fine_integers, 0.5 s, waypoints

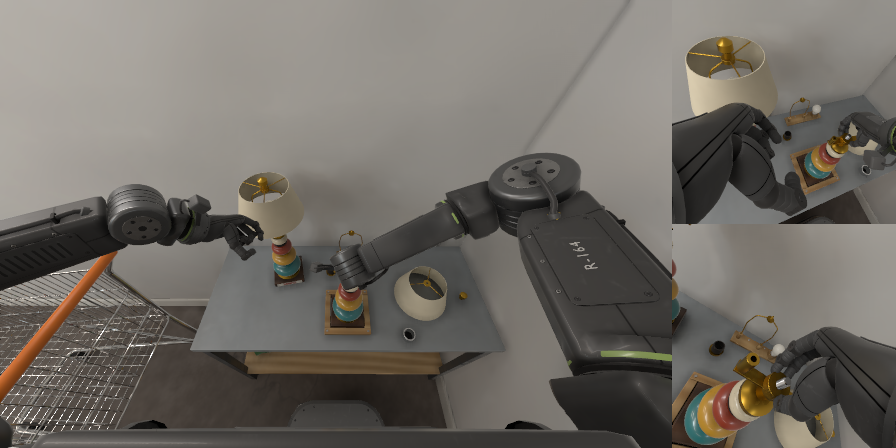R 453 -38 311, 0 0 -100, 97 -24 0, 18, tips 3 24 103, 22 52 105, 5 57 105, -8 35 48, -18 34 43. L 411 164 472, -25 -64 -72, -95 3 31, 23, tips 13 -15 91, 14 -64 91, 5 -37 63, -8 -33 55, -18 -33 50. Base. Head 0 48. Camera 133 4 855, 67 0 -74, 0 -100 0
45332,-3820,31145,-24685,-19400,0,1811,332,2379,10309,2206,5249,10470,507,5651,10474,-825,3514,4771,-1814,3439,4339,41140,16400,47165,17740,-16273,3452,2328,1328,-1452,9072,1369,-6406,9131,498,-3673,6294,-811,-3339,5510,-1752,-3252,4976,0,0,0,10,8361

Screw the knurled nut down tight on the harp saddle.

45385,-3959,31214,-24791,-19278,72,351,2519,5474,8923,1802,3992,9987,398,4089,9846,-830,3521,4762,-1813,3537,4246,41100,16290,47199,17743,-16277,3451,2427,1323,-1459,9079,1340,-6462,9217,498,-3673,6284,-814,-3347,5515,-1762,-3288,4948,2,11,4,11,8360
